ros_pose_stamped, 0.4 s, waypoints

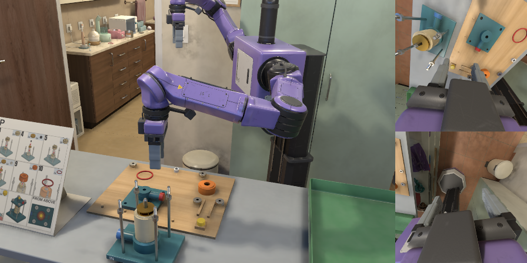R 360 -224 399, 0 0 -100, 0 -100 0, 94. L 499 448 209, 1 1 -100, -21 -98 -1, 53. Base. Camera 552 1303 676, -17 -90 -41, -98 18 3
right_pose: {position: {x: 0.3596, y: -0.2245, z: 0.3988}, orientation: {x: 1.000, y: 0.000, z: 0.000, w: 0.000}}
right_gripper: {position: 0.0940}
left_pose: {position: {x: 0.4994, y: 0.4477, z: 0.2091}, orientation: {x: -0.994, y: 0.107, z: -0.003, w: 0.006}}
left_gripper: {position: 0.0531}
base: {forward: 0.0000, left: 0.0000, turn_left: 0.000}

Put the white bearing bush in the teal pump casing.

right_pose: {position: {x: 0.3599, y: -0.2247, z: 0.3988}, orientation: {x: 1.000, y: 0.000, z: 0.000, w: 0.000}}
left_pose: {position: {x: 0.4535, y: 0.3077, z: 0.1507}, orientation: {x: -0.994, y: 0.107, z: 0.000, w: 0.001}}
